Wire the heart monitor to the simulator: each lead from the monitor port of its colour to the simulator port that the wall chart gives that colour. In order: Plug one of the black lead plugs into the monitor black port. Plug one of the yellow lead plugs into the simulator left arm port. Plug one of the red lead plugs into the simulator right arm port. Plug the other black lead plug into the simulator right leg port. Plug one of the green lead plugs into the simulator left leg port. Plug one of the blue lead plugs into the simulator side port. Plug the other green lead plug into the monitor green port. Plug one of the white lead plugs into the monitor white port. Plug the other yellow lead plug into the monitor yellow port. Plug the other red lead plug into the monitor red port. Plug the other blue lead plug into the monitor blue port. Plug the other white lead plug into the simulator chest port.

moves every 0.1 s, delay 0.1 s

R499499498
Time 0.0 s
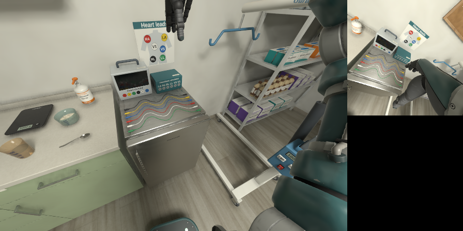C545 R501515345500600499478501597096t515488623i521606624m504606625r487607622l472604602e574507297 E487544

R499497498
R499491498e501492500
R499482498e501484500
R499475498e500478500
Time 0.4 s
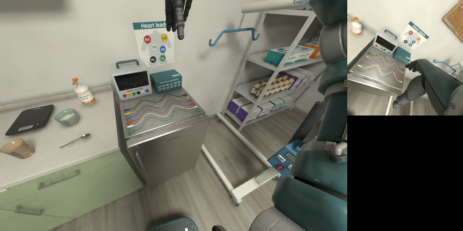C545 R501514345500600499478501597096t515488623i521606624m504606625r487607622l472604602e574508297 E487544

R499473498e499478500
R499476499e500479501
R499478499e501479501
R499478499e501478500
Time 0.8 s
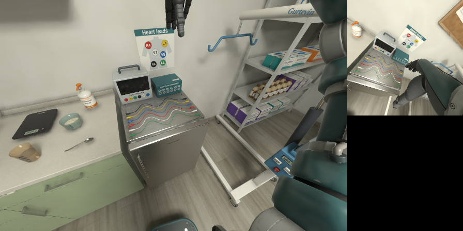C545 R501513345500600499478501597096t515488623i521606624m504606625r487607622l472604602e574508297 E487544

R499478498e501479500
R498484498e503482501
R499493498
hold
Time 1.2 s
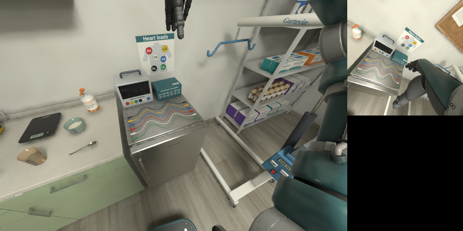C545 R501515345500600499478501597096t515488623i521606624m504606625r487607622l472604602e574508297 E487544

hold
hold
hold
hold
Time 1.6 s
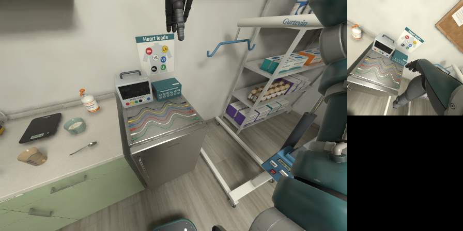C545 R501515345500600499478501597096t515488623i521606624m504606625r487607622l472604602e574507297 E487544

B504499507
B510497518
B518495533
B525493545
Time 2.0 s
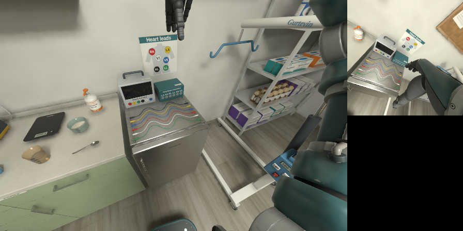C545 R501514345500600499478501597096t515488623i521606624m504606625r487607622l472604602e575507297 E487544

B532491556
B537490565
B541490572
B543490577
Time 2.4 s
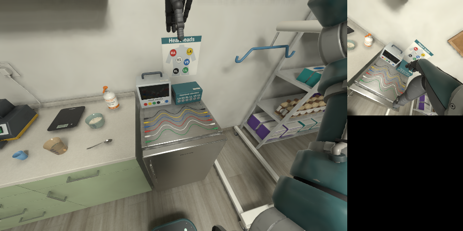C545 R501515345500600499478501597096t515488623i521606624m504606625r487607622l472604602e576507294 E487544

B544490579
B544490578
B543490575
B540490570
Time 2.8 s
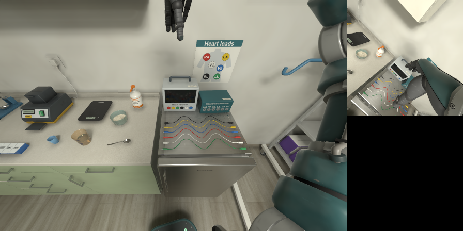C545 R501515345500600499478501597096t515488623i521606624m504606625r487607622l472604602e574507297 E487544

B535491564
B530492554
B524493543
B517495530
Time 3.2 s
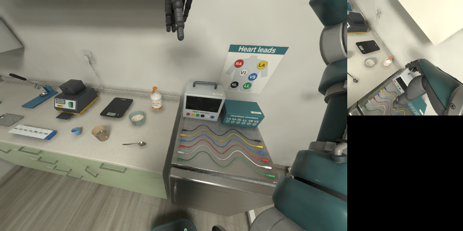C545 R501515344500600499478501597096t515488623i521606624m504606625r487607622l472604602e575507294 E487544

B509497517
hold
hold
R499499498
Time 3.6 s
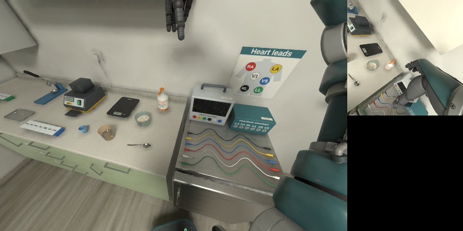C545 R501515344500600499478501597096t515488623i521606624m504606625r487607622l472604602e575507296 E487544

hold
hold
hold
hold
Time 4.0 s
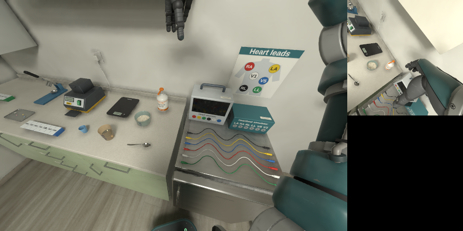C545 R501515345500600499478501597096t515488623i521606624m504606625r487607622l472604602e574507297 E487544

hold
R499499498 E499500
E484500
E455500
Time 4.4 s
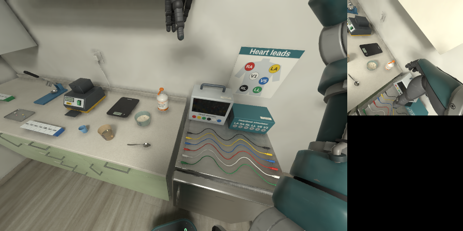C545 R500515345500600499477501597096t515488623i521606624m504606625r487607622l472604602e573507298 E486544

E420500
E392500
E380499
E387499
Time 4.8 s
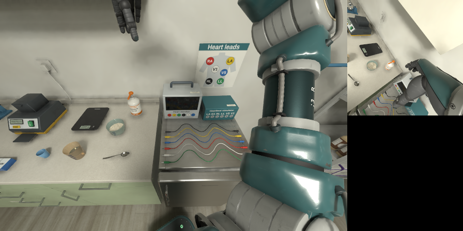C545 R463515339500600499448501585096t515488623i521606624m504606625r487607622l472604602e548507318 E468544

E414499
hold
hold
hold
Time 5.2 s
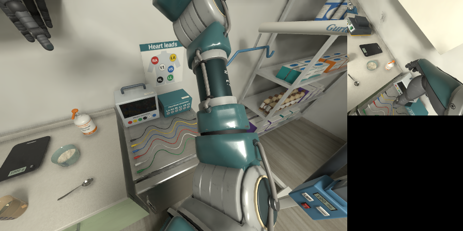C545 R426515320501600499421501562096t515488623i521606624m504606625r487607622l472604602e513507329 E448544

hold
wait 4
Ri498500500m500487500r500495501
Ri496500500m500461491r500472499l501485506
Ri495500500m501443468r501440477l505454502
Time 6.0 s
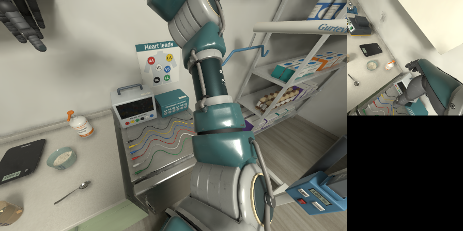C545 R425515319501600499421501561096t515488623i520606624m504599625r487604622l472604602e512507329 E447544

Rm502453453r502441452l507436478
Ri498500500m502476459r504465447l506452454
Rm501494478r502491466l504479458
Rl501499476
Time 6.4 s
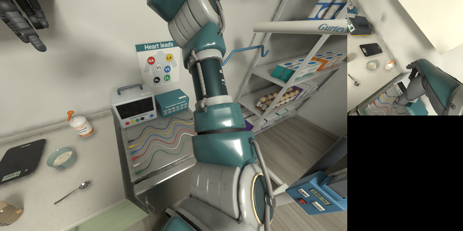C545 R425515319501600499421501561072t515488623i516604624m506545582r490540579l478540584e512507329 E447544

Rr500500497
R501506499500501500500t500504501i499496501l501501497
R503520502500503501500t500510501i499490501
R505535506500506501500t500511501i500489501
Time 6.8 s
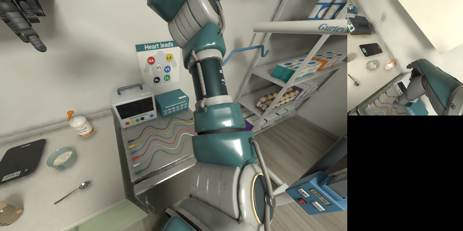C545 R425517319501600499421501562069t515490624i515603625m506544575r490540567l479539560e513509330 E447544

R506545509499509502500t500512500i500487497
R506549509499510502500t500511495i500487489
R506550508499512503500t500512488i501486483
R506550508499513503500t500512483i501489486e514519510
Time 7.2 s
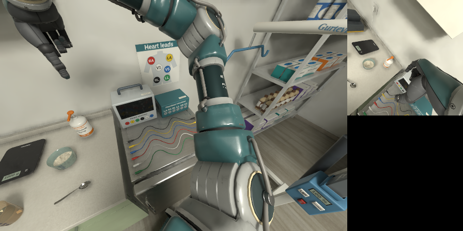C545 R428536323498600498430500571043t515506622i515584619m506544575r490540566l479539560e519518336 E447544

R507550508499514503500t500509486i501492492
R507550508499514503500t500506493i500497498
R507550509499515503500i500497500
R506550509499516503500t501503499i500499500
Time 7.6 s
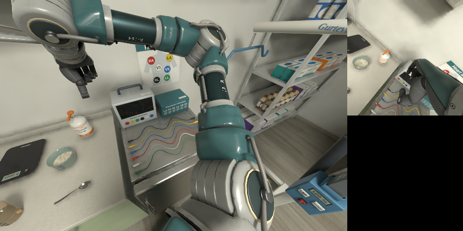C545 R430554327493600498444498582028t516517607i516575607m506544575r490540566l479539560e522524339 E447544

R506550508499517504500i501497499m500500499r500500499l500500499
R506550508499517504500t500501500i500499500e501516505
R506550508499517504500t500501500i500498500
R506550508499516503500t500501500i500501500
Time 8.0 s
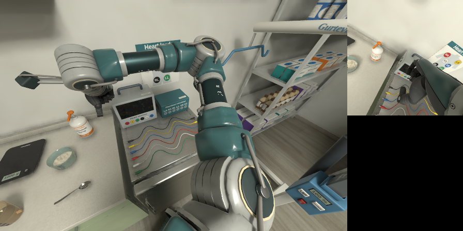C545 R433578331487599499468497595024t516519606i517572607m506544574r490540566l479539559e523533342 E447544

R506550508499516503500i500501500r500500501
R505550507499516503500m500500501
R505550507499515504500
R505551507499515504500
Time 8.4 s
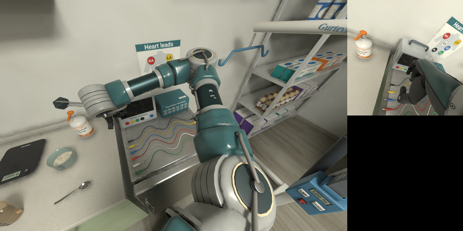C545 R435600335482598501491497600023t516520606i517573607m506544574r490540566l479539559e520542344 E447544

R505551506499514503500
R504550505499513503500e488522501
R504550505499512502500e489520501
R504549504499510502500e489521500
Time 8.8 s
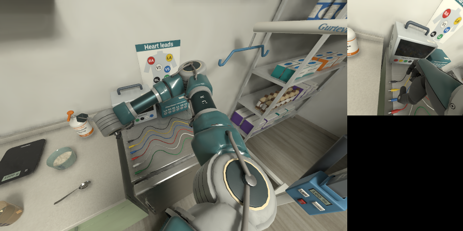C545 R436618338479598503508499600023t516520606i517573607m506544575r490540566l479539559e516549345 E447544

R504545504500508502500
R503534503500506502500
R502517501
hold
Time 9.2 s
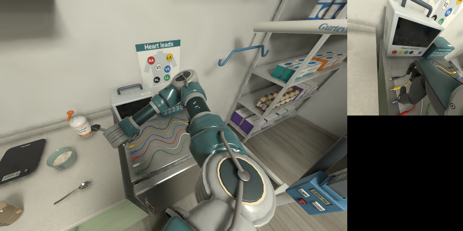C545 R438638341476597505521500598023t516520606i517573607m506544575r490540566l479539559e512558344 E447544

hold
hold
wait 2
R500498498
R500498497
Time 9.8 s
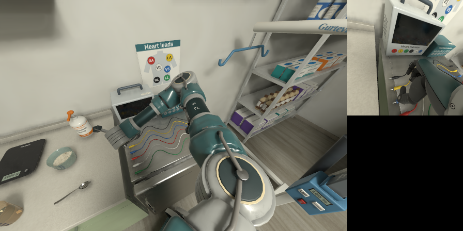C545 R438638341476597505521500598023t516520606i517573607m506544575r490540566l479539559e512558345 E447544

hold
hold
hold
R494511503500503500500t500504500i500496500
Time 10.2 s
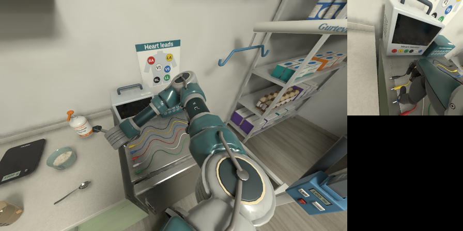C545 R438638340476597505521500598023t516520606i517573607m506544575r490540566l479539559e512558345 E447544

R487522508500506500500t500503499i500497499m500500499r500500499
R482530512500507499500t501510498i502491497m500500497r500500497l500500498
R484530513500506500500t500502500i500498500m500500499r500501500l500500501
R492527510500504500500t501505499i501494499m500500499r500500499l500500499
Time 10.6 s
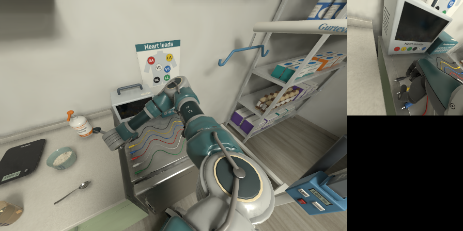C545 R432649345477597507530500596013t517527605i518566606m506544573r490540565l478539558e504564343 E447544

R500520507t500496501i499502502m500500502r500500501l500500501
R503510504t500499500i500498500m500500501
R502503501t500498501i499503501r500500501
hold
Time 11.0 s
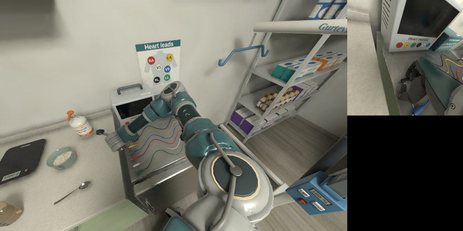C545 R432655347478597507531500595014t517526606i517567607m506544574r490540565l478539559e503567342 E447544

hold
hold
R501501499
R502503500
R503504501
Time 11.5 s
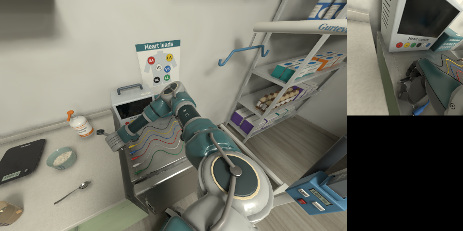C545 R432655348478597507531500595016t517526606i517569607m506544574r490540566l478539559e503567342 E447544

R502504501
R502504500
R502504500
R503504501
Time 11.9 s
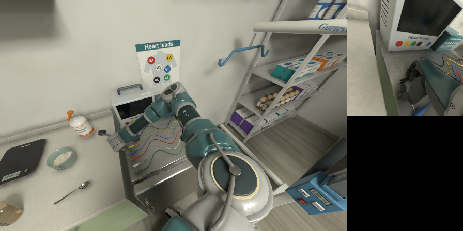C545 R433657348477597507531500595016t517526606i517569607m506544574r490540566l478539559e503568342 E447544

R503504501
R502504501
R500499499
R500499498
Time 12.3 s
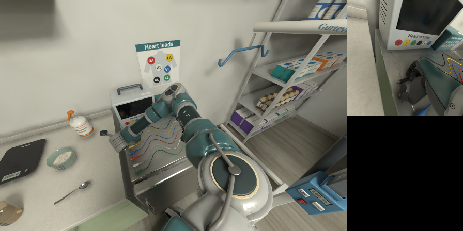C545 R433658349477597507531500595015t517526606i517568607m506544574r490540566l478539559e504569342 E447544

hold
hold
hold
hold
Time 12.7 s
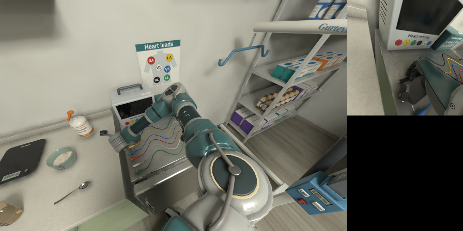C545 R434658349477597507531500595015t517526606i517569607m506544574r490540566l478539559e504569342 E447544

hold
hold
Rt500505500i500495500
R500499499501500501500
hold
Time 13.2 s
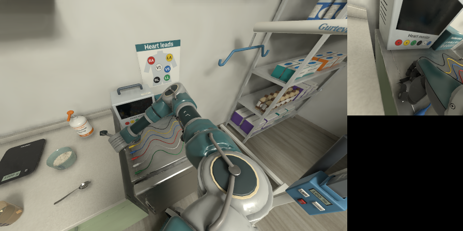C545 R434658349477597507531500595014t517526606i517568607m506544574r490540566l478539559e504569342 E447544

R500499499i500495500
hold
Rt500501500i500495500
Rt500502500i500495500
